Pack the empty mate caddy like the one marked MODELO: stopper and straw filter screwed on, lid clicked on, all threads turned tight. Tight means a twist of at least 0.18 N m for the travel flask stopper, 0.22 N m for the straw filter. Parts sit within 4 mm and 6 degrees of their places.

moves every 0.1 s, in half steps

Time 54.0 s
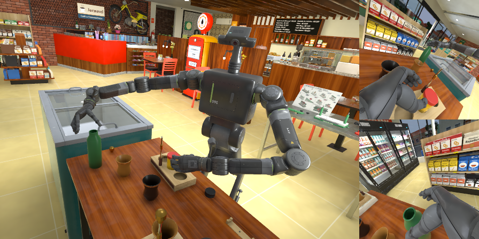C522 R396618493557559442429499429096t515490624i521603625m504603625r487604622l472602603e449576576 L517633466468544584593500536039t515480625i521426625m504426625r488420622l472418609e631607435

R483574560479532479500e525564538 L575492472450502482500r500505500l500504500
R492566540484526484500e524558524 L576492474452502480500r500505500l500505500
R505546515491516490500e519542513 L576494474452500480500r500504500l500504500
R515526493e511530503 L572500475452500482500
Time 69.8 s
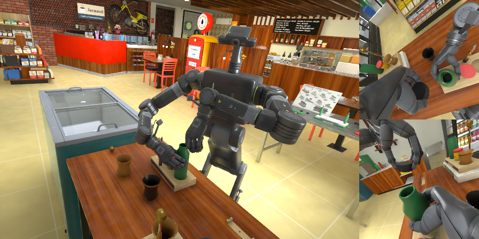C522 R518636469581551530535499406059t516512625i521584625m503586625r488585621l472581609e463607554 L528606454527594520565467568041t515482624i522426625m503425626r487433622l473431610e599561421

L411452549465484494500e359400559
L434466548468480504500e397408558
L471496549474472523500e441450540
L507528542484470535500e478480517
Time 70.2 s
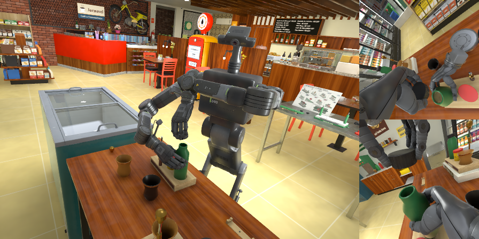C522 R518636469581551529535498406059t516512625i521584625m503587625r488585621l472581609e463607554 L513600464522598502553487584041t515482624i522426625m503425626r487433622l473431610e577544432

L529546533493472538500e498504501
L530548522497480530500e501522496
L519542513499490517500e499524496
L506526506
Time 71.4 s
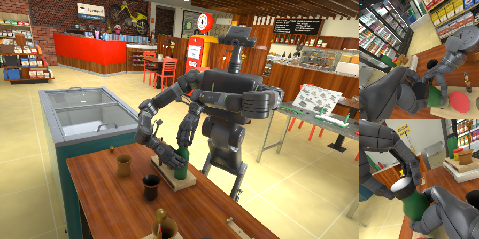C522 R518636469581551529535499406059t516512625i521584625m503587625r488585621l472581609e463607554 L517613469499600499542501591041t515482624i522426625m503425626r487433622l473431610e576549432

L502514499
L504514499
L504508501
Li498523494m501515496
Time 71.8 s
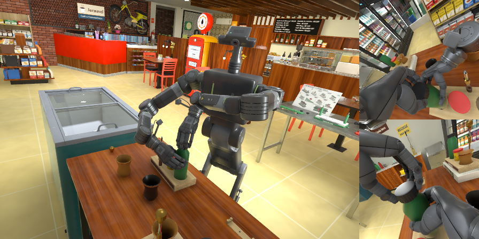C522 R518636469581551529535499406059t516512625i521584625m503587625r488585621l472581609e463607554 L517616469499600499542501591041t515482624i522426625m503425626r487433622l473431610e575550432

L503502501
Rt500536491i500480498r500494500
hold
L504502501500522500500t503469492i499520495m502514496
L505502503500564500500t503471492i499519495e552484471
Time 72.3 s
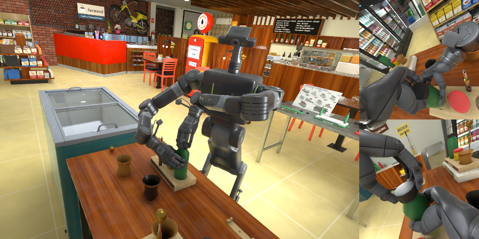C522 R518636469581551529535499406058t515512625i521584625m503587625r487585622l472581609e463607554 L516616469499600499547501588042t515482624i521426625m504425626r487433622l473431610e576550431

L507502502502594499500t502473493m501513496
L509502501502606499500t502474494i499517496m501512496e599484456
L509502501503606501500t501475494e598484465
L508502504501602502500m501511497e581484476
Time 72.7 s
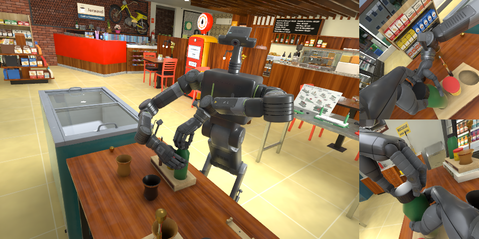C522 R518636469581551529535499406058t515512625i521584625m503586625r487585622l472581609e463607554 L517616469499600501594500535042t516483624i521427625m504425625r487433622l473431610e595546423

L507502502501592502500t500475495i499516497
L507502502502574499500t500476495e533462498
L506502500502560499500
L506502500500554500500e502464508
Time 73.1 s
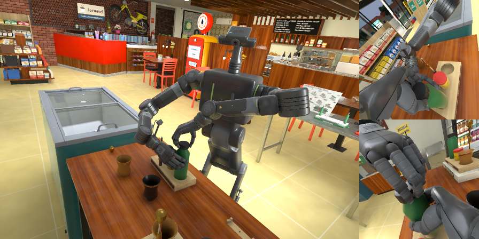C522 R518636469581551529535499406058t515512625i521584625m503586625r487585622l472581609e463607554 L518616469500600501598501479042t516483624i521427626m504425625r487433622l473431610e602539422

L506502498501552502500
L504502499501552502500e509540489
L504502499500552500500e511582482
L506502498502554499500e506596486
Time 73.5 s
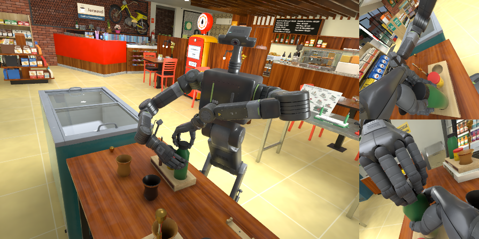C522 R518636469581551529535499406058t515512625i521584625m503586625r487585622l472581609e463607554 L518616469500600502583501444042t516483624i521427626m504425625r487433622l473431610e604545421

L506500498502560499500e498600492
L505502496500578500500
L505502496500594500500
L503502497500604500500
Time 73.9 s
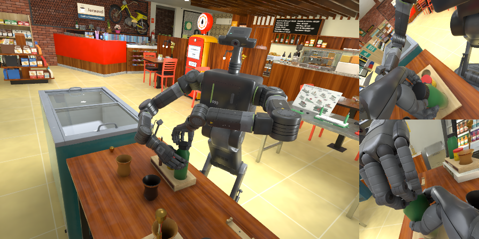C522 R518636469581551529535499406058t515512624i521584626m503587625r487585622l472581609e463607554 L518616469501600502542501409042t516483624i521426626m504425625r487433622l473431610e598562421

L501502497500608500500t499477495i499515496e412524534
L501502497500608500500
L501502497500608500500e408490546
L501502497500608500500e409478550
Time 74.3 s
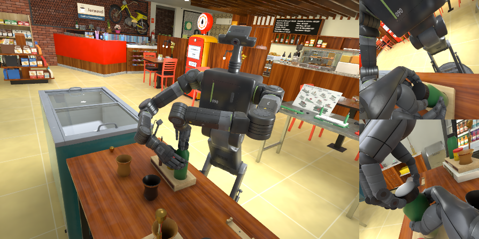C522 R518636469581551530535499406058t515512624i521584626m503587625r487585622l472581609e463606554 L518617468501600502475502403042t515483624i521427625m504425625r487433622l473431610e580564429

L501502497500608500500
L499502498500606500500e428488552
L499502498500596500500
L499500498499558498500
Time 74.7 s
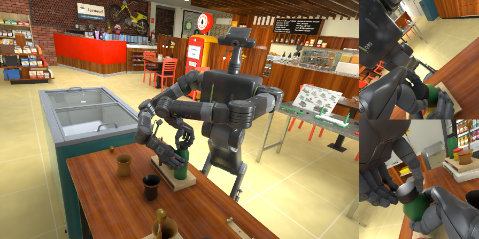C522 R518636469581551529535499406058t515512624i521584626m503587625r487585622l472581609e463608554 L518617468502600501410502456042t514483624i521427625m504425625r487433622l473431610e565561439

L502500499499522498500
hold
hold
Rt502536491m502487499r500494500 L503498501
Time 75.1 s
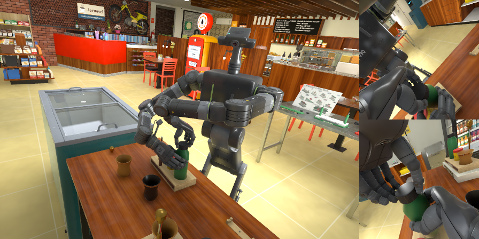C522 R518636469581551529535499406058t515512624i521584626m504587625r487585622l472581609e463608554 L518617468503600500407503464042t514483624i521427625m504425625r487433622l473431610e564561441

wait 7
Lt501479496i500514497m501510497
L502502499500498500500t500490499i500506499m500504499
L502502499500496500500t500501500i499500500m500499500
L502500499500488500500i499499500r500499500l500499500
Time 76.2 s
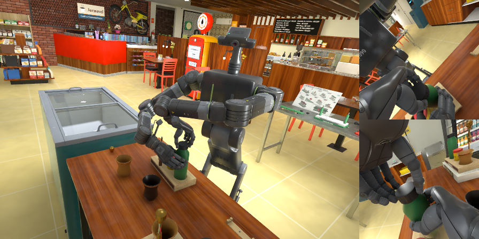C522 R518636469581551529535499406058t516512624i522584626m504587625r487585622l472581609e463608554 L518617468503600500407503463044t514484624i521425625m504424626r487433622l473431610e564561441

L504502501500454500500t500502500i500499500m500499500r500498500l500498500
L505502503498416501500t500502500i500498500m500499500r500497500l500497500e545512463
L507500502500394500500t501504500i500497500m500497500r500496500l500495500
L507496502500388500500t501507500i500491500m500492500r500487500l500487500e581508445
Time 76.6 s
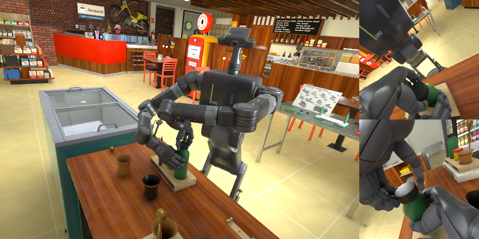C522 R518636469581551530535499406058t516512624i522584626m504586625r487585622l472581609e463608554 L518617468503600501438502422050t514487624i521422625m504421626r487430622l472428610e572563434

L505496503500386500500t501505500m500492500r500485500l500486500
L504496505500388500500i500495500m500496500r500489499e594496451
L504498505501386502500i500499500l500495499
L504498505499390503500i500501500
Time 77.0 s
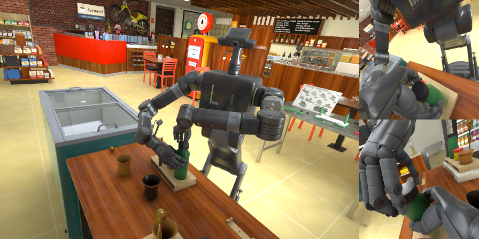C522 R518636469581551530535499406058t516512625i522584626m504586625r487585622l472581609e463608554 L518617468502600502517501401062t515491624i521415626m504415626r487416621l472414609e592563423

L501496504501400502500t500499500l500499500e575466478
L501498504500410500500t500499500
L501498502500420500500e532424496
L501500504501430502500
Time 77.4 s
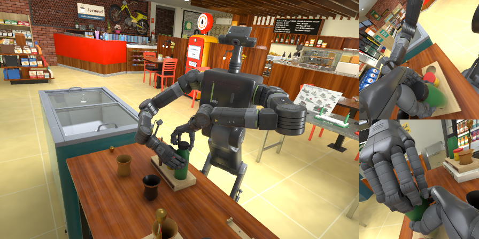C522 R518636469581551530535499406058t516512625i522584626m504586625r487585622l472581609e463607554 L518618469501600502575501434061t515491624i521416626m504415626r487415621l472413609e603552420

L501494504501438502500
L501496504500442500500e500464506
L501500504499440498500e499514498
L501500504499432498500e501564489
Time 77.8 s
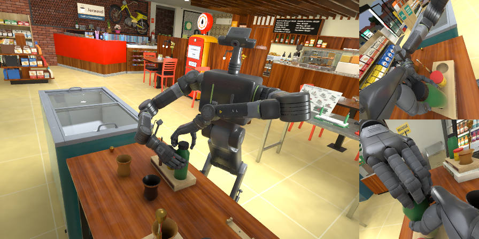C522 R518636469581551529535499406058t516512625i522584626m504586625r487585622l472581609e463608554 L518617469500600502596500473060t515491624i521416626m504415626r487415621l472413609e604545421

Re500492500 L498496501500424500500e489584493
L497496497499412503500
L497500499498398501500
L496496501498390501500
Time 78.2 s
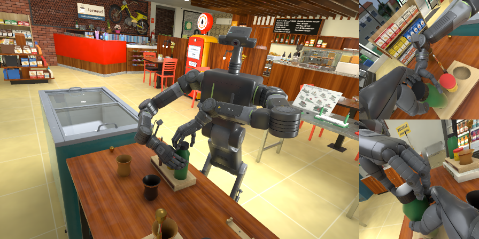C522 R518636469581551530535499406058t516512625i522584626m504586625r487585622l472581609e463607554 L518617469499600501593501536060t515491624i521416626m504415626r487415621l472413609e597558421

L497498503497388499500e391510541
L498498501497386499500e389500552
L499500498497386499500e397476558
L501498497499388498500e408454561
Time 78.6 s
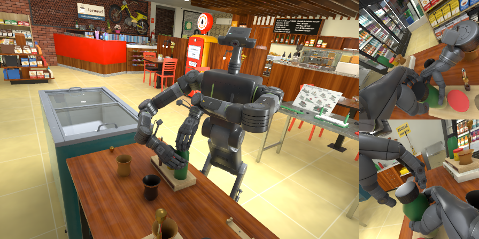C522 R518636469581551529535499406058t516512625i522584626m504586625r487585622l472581609e463607554 L516617469498600500535501593060t515491624i521416626m504415626r487415621l472413609e575559431

L503498497499388496500e427478555
L506496500499412496500
L504496501497456499500
hold
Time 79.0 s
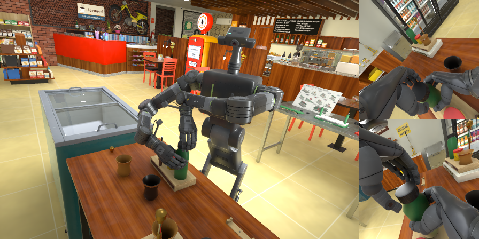C522 R518636469581551529535499406058t516512625i522584626m504586625r487585622l472581609e463607554 L516617468500600498476502597060t515491624i521416626m504415626r487415621l472413609e565557440

hold
hold
hold
Lt500497500i500502500m500503500r500503500l500502500
